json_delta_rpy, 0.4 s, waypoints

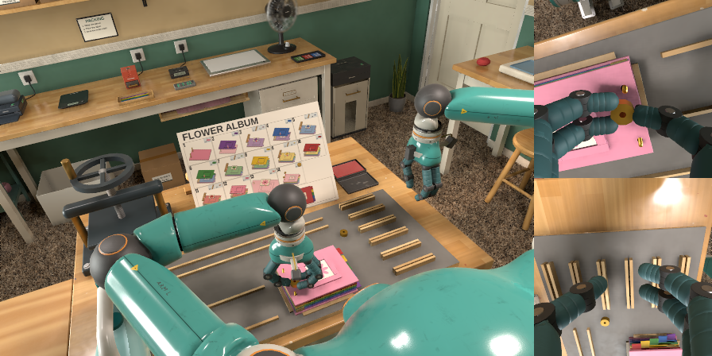R 430 -292 1029, 1 1 -100, -100 1 -1, 30, tips 0 -24 145, 12 23 146, -12 23 147. L 350 78 952, 0 -1 -100, 33 94 -1, 11, tips 0 16 130, 12 -12 131, -12 -11 130. Base. Camera -157 262 1638, 78 -23 -59, -35 -93 -10

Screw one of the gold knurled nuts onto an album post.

{"right": {"position": {"x": 0.0, "y": -0.1, "z": 0.0}, "grip": 0.24, "thumb": {"thumb_x": 0.0, "thumb_y": -0.1, "thumb_z": 0.0}, "index": {"index_x": 0.0, "index_y": 0.3, "index_z": 0.1}, "middle": {"middle_x": 0.0, "middle_y": 0.1, "middle_z": 0.1}}, "left": {"position": {"x": -6.5, "y": 2.1, "z": -3.0}, "rotation": {"roll": 0.1, "pitch": 0.0, "yaw": 0.2}, "grip": 0.00, "thumb": {"thumb_x": 0.0, "thumb_y": -2.9, "thumb_z": -1.2}, "index": {"index_x": 0.0, "index_y": 2.8, "index_z": -1.1}, "middle": {"middle_x": 0.0, "middle_y": 2.4, "middle_z": -0.7}}, "base": {"forward": -0.1, "left": 0.2, "turn_left": 0.0}}
